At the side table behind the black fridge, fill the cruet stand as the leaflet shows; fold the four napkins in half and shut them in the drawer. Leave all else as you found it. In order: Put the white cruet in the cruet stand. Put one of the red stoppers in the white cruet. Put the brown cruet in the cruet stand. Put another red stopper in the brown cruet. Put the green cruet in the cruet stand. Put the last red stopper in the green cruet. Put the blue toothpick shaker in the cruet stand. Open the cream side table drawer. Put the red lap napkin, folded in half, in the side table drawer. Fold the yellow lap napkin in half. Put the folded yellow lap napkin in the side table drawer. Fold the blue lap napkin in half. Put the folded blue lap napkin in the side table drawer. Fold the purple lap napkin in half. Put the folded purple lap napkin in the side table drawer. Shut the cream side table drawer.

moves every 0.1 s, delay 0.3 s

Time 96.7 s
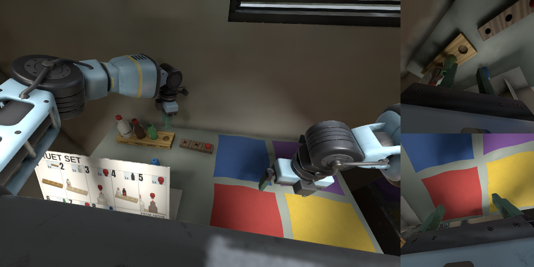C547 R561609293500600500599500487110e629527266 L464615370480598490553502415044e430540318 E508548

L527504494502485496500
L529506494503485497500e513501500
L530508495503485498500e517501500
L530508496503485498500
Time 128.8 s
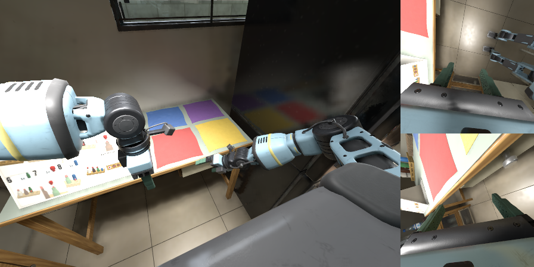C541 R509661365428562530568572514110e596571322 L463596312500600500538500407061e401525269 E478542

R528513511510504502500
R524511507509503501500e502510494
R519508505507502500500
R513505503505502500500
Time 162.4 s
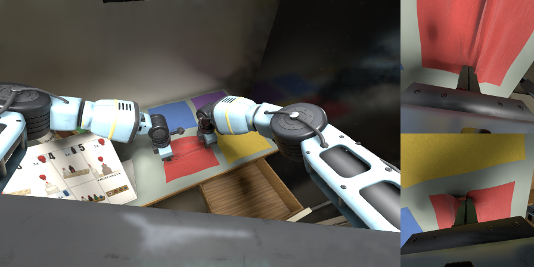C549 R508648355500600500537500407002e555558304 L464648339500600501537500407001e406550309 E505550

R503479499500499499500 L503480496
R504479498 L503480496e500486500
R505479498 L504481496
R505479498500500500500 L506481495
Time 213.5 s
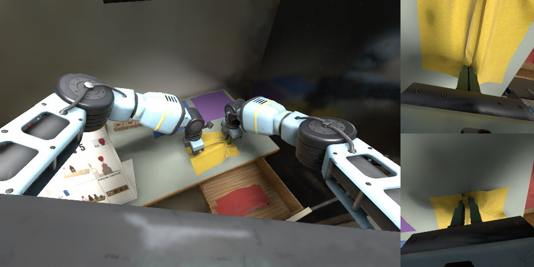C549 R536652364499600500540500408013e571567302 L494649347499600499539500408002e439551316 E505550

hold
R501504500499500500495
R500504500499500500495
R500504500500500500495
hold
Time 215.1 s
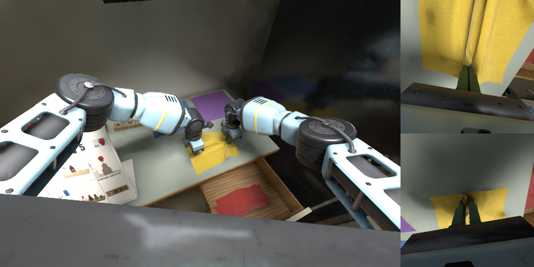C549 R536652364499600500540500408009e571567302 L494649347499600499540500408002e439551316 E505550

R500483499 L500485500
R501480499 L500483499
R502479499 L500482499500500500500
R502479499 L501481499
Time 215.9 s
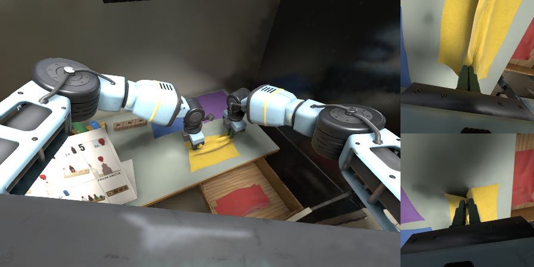C549 R537638363500600500540500408009e579558303 L494635347500600500540500408002e435542316 E505550

R506481494 L505484495
R506482494 L506483494
R506481494 L506483494e502487499
R506482494 L505484494e503487499
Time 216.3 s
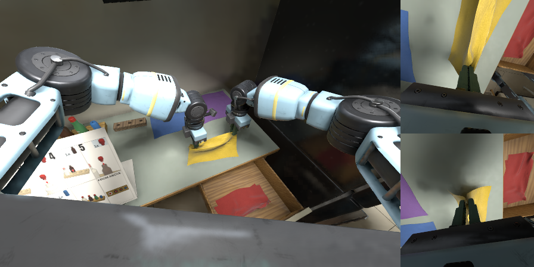C549 R540629361500600500540500408009e585552302 L496628344500600500540500408002e434538316 E505550

R505484495 L505486494
R505487495 L504488496
R503490497 L503492497
R502494498 L502495498
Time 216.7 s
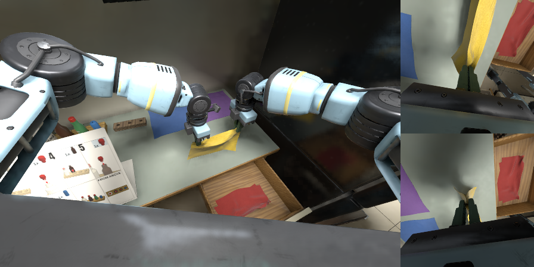C549 R542621359500600500540500408009e590547301 L499621342500600500540500408002e435532315 E505550

hold
L501499500
hold
R500500500
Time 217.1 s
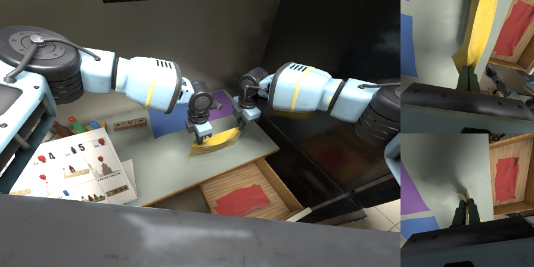C549 R543618358500600500540500408009e592545300 L500618341500600500540500408002e435531315 E505550

hold
hold
hold
hold
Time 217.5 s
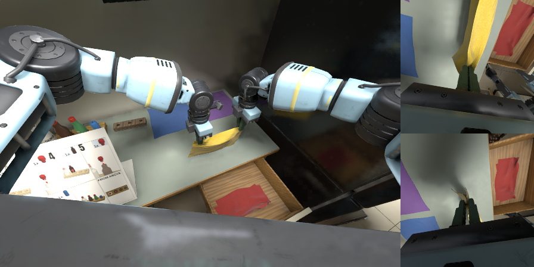C549 R543618358500600500540500408009e592545300 L500618341500600500540500408002e435531315 E505550

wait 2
L499500500
hold
L498500499
L498500499
L497500499
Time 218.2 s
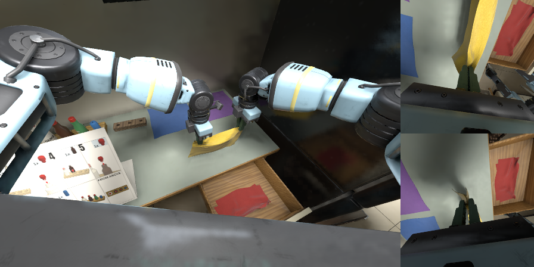C549 R543618358500600500540500408009e592545300 L500618341500600500540500408002e435531315 E505550

L497500499
L497500499
L497500498
L497500498
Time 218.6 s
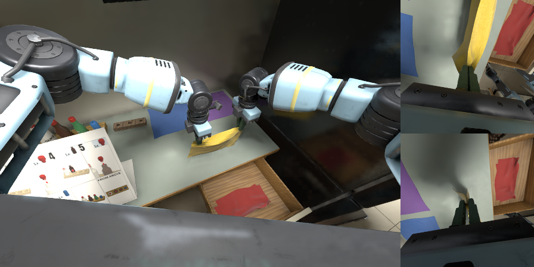C549 R543618358500600500540500408009e592545300 L499618340500600500540500408002e434531315 E505550

L497500499
L497501499
L497501498500500500500
R500500500 L501500500
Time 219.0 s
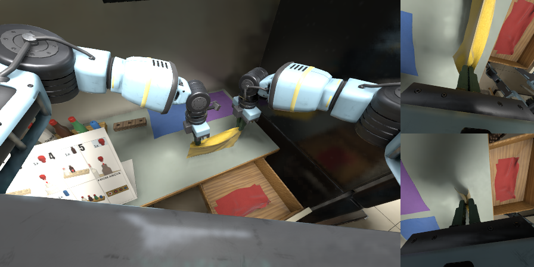C549 R543618358500600500540500408009e592545300 L498618340500600500540500408002e432530314 E505550

hold
hold
hold
hold
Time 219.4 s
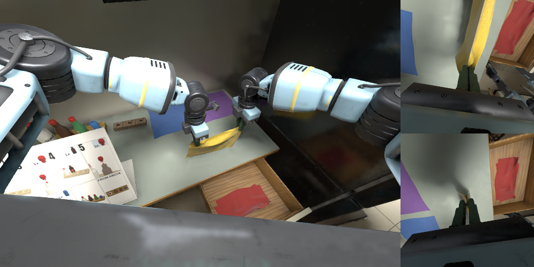C549 R543618357500600500540500408009e592545300 L498618340500600500540500408002e432530315 E505550

hold
hold
hold
hold
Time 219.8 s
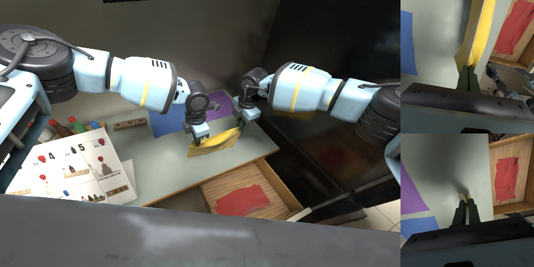C549 R543618357500600500540500408009e592545300 L498618340500600500540500408002e432530314 E505550

hold
hold
R502500497 L502500497
R505500494 L504500494
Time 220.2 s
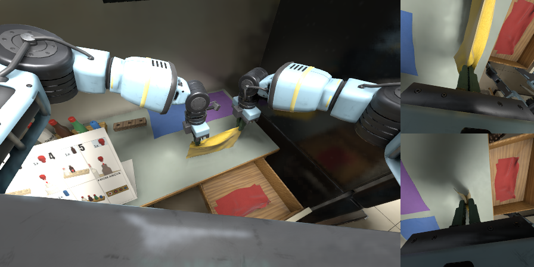C549 R543618358500600500540500408009e592545300 L498618340500600500540500408002e432530314 E505550

R509500490 L507500490
R512499487 L511500486
R514499483 L514500482
R516499479 L516499478
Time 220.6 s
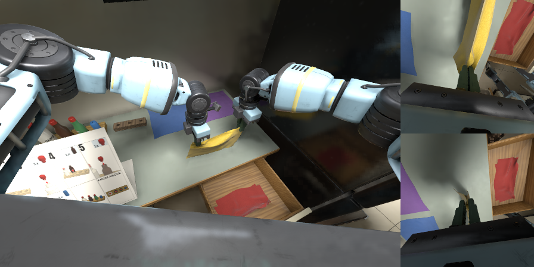C549 R544618356500600500540500408009e595545299 L499618338500600500540500408002e433530314 E505550

R517500477 L516499477
R518500478 L516500477
R518500479 L516500478e516495499
R517499478500500500500 L517500478
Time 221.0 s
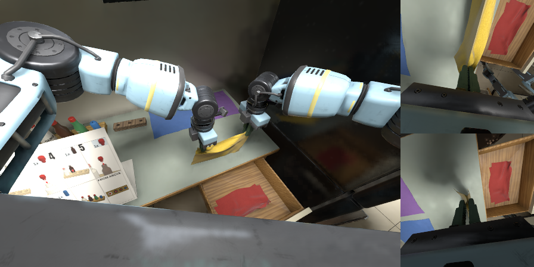C549 R551618348500600500540500408009e606543294 L505618330500600500540500408002e438529314 E505550

R518500478 L516500478
R518502479 L516501479
R515509481 L514508481
R512516485 L511517484
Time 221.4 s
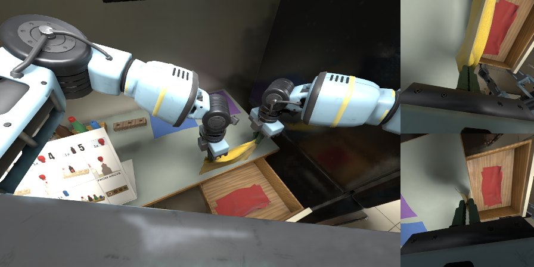C549 R558617338500600500540500408009e616542287 L513617320500600500540500408002e445527314 E505550

R507523492 L507524491
R503526498e499509500 L502527497e510514500
R501528500e496510503 L499528500
R501528501e496512503 L499528501
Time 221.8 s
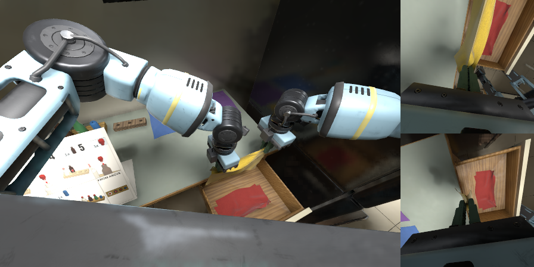C549 R564622330500600500540500408009e621545283 L519622313500600500540500408002e451531314 E505550

R501529499e496514503 L499530500
R500527501 L500528501
R500527501 L499529500
R500528500 L499529501
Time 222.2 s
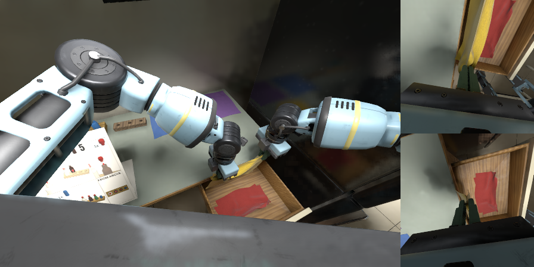C549 R565635330500600500540500408009e619551284 L519634312500600500540500408002e455538314 E505550

R500528500 L499529500
R501527499 L500528499
R502527497 L501528497
R503526494 L502527494e502528496
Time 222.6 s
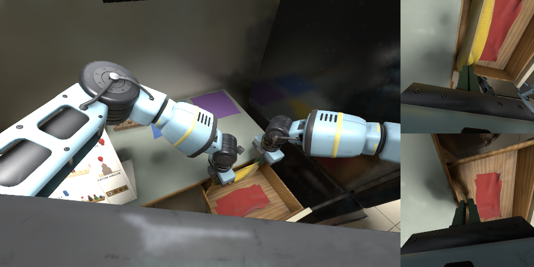C549 R564647330500600500540500408009e616557285 L519647312500600500540500408002e457547314 E505550

R505524489 L504525489e500531495
R507521485 L506522486e501529494
R508516484 L506517485
R507511486 L506512485
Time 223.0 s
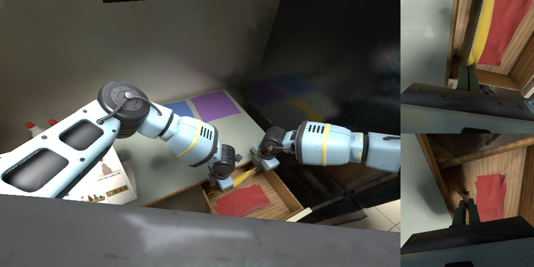C549 R565659328500600500540500408009e615563285 L520659310500600500540500408002e458559312 E505550

R505507489 L504508489
R503505492 L502506493
R502503497 L501503497
R501501499 L500501498
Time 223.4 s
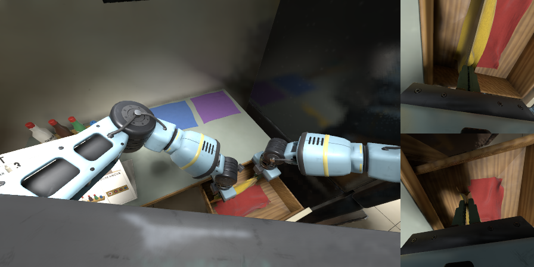C549 R568665322500600500540500408009e618566282 L523665304500600500540500408002e461565310 E505550

hold
hold
hold
hold
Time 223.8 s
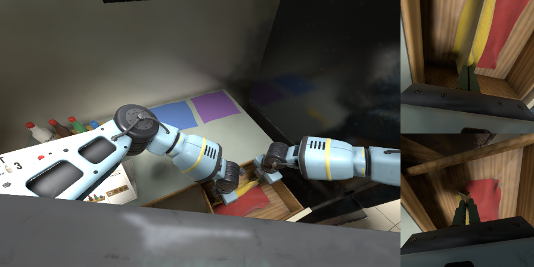C549 R569666320500600500540500408009e618566281 L524666302500600500540500408002e461566310 E505550

R501501499 L500501499
R502503497 L502502497e498508498
R504504494 L504504493e499512497
R506505492 L505505492e501512496
R507507489 L506507489
R508508488 L507508488
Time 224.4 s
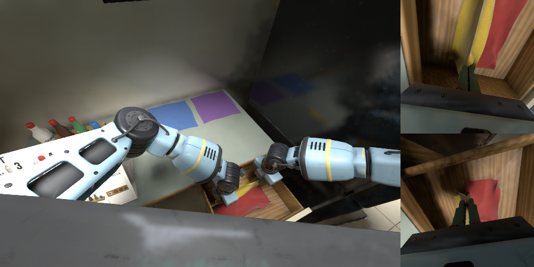C549 R570667319500600500540500408009e619566280 L524667301500600500540500408002e461569309 E505550

R508509488 L508509487e506513493
R508509488 L508508487e503517492
R508509487 L507509487e504517492
R508510487 L507510488e504517491
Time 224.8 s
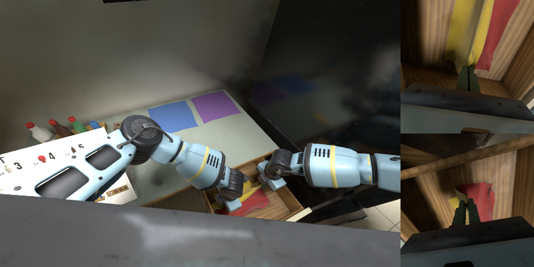C549 R573671314500600500540500408009e622567277 L528671296500600500540500408002e464574306 E505550

R507511488 L507510488e502519490
R506511489 L506511488
R505512489 L505512489
R505512489e501503497 L505512489e504514490
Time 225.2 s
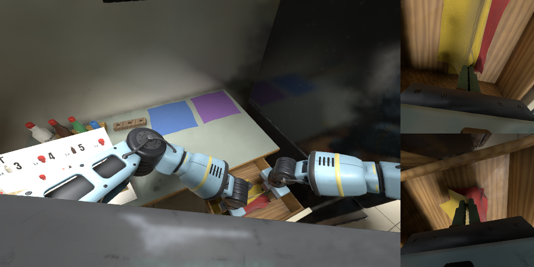C549 R576675308500600500540500408009e624569274 L531675290500600500540500408002e465581302 E505550

R505511490 L504511490e501516489
R503509493 L503509492e500513491
R503506495 L502506495
R502504496 L501504496
